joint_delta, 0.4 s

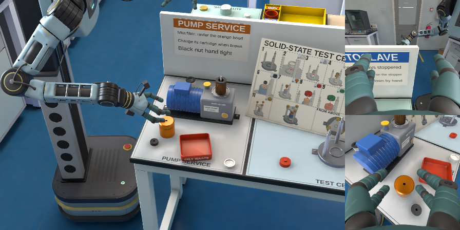R joints -51 31 31 129 -108 39 -129, 375 -347 917, 75 30 -59, 38 -93 1, 55, tips 19 -36 131, 19 35 131, -19 35 131, -19 -35 131. L joints 24 27 -9 91 116 -95 20, 439 110 1094, -22 -97 -11, -98 22 -1, 112, tips 19 66 131, 19 -66 131, -19 -66 131, -19 66 131. Torso joints 759. Base. Camera 503 -1634 2050, -5 74 -67, 100 3 -5

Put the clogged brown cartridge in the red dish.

R733653369445427578680503t500499500i500502500m500502500r500498500 L499501501502500500501500 B500500500
